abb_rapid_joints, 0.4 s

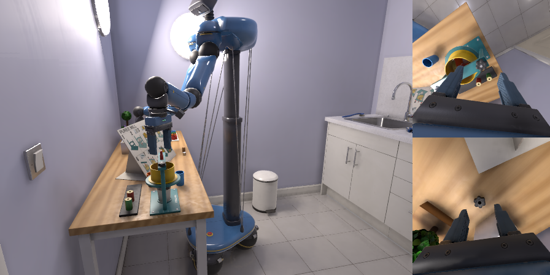R joints -19 16 77 0 -94 54, 513 -70 66, 0 -1 -100, 58 81 -1, 52. L joints 60 46 63 0 -109 -101, 377 737 263, 0 0 -100, 65 76 0, 71. Torso joints 829. Base. Camera 368 1617 526, -18 -95 -25, -98 19 -2
T_ROB_R: MoveAbsJ [-18.7,16.4,77.3,-0.2,-94.0,54.4], vmax, fine, tool0;
T_ROB_R: g_MoveTo 52.4;
T_ROB_L: MoveAbsJ [60.4,46.0,63.0,0.1,-108.9,-100.9], vmax, fine, tool0;
T_ROB_L: g_MoveTo 70.5;
Set_torso [828.9];
Set_base [0.0,0.0,0.0];

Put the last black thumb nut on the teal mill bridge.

T_ROB_R: MoveAbsJ [-18.9,15.4,74.5,0.2,-89.6,54.6], vmax, fine, tool0;
T_ROB_R: g_MoveTo 42.4;
T_ROB_L: MoveAbsJ [60.3,46.1,62.9,0.1,-108.8,-100.9], vmax, fine, tool0;
Set_base [0.0,-0.1,0.0];
